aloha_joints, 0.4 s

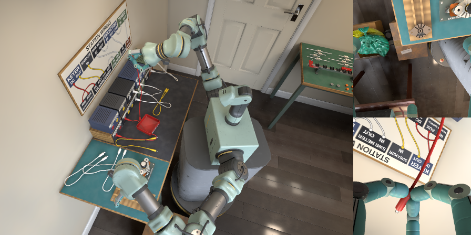R joints 155 33 -99 104 133 -124 36, 466 -208 573, 80 -29 -53, 36 93 2, 4, tips 0 -14 133, 5 4 132, -8 6 132. L joints 120 49 -93 97 -118 136 -89, 458 282 310, 0 0 -100, 0 -100 0, 142, tips 0 82 147, 71 -41 147, -71 -41 147. Torso joints 261. Base. Camera 352 508 1190, -8 -55 -83, -100 6 5
[2.101, 0.847, -1.622, 1.697, -2.059, 2.371, -1.559, 1.00, 0.000, 0.082, 0.147, 0.071, -0.041, 0.147, -0.071, -0.041, 0.147, 2.698, 0.572, -1.734, 1.817, 2.318, -2.163, 0.623, 0.03, 0.000, -0.014, 0.133, 0.005, 0.004, 0.132, -0.008, 0.006, 0.132, 0.261, 0.000, 0.000, 0.000]

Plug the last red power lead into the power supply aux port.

[2.101, 0.847, -1.621, 1.698, -2.059, 2.372, -1.558, 1.00, 0.000, 0.082, 0.147, 0.071, -0.041, 0.147, -0.071, -0.041, 0.147, 2.745, 0.599, -1.751, 1.868, 2.353, -2.171, 0.651, 0.00, 0.000, -0.010, 0.130, 0.002, 0.001, 0.129, -0.005, 0.003, 0.129, 0.261, 0.000, 0.000, 0.000]
